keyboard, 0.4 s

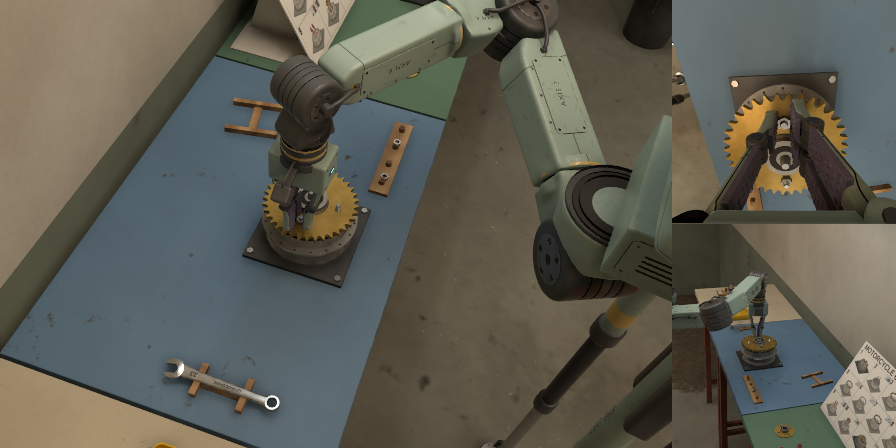R 10 796 633, 1 100 0, -93 1 36, 12. Base. Camera 903, 6 79 61, 100 -8 0

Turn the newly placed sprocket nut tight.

> d3 s1 q33 z15
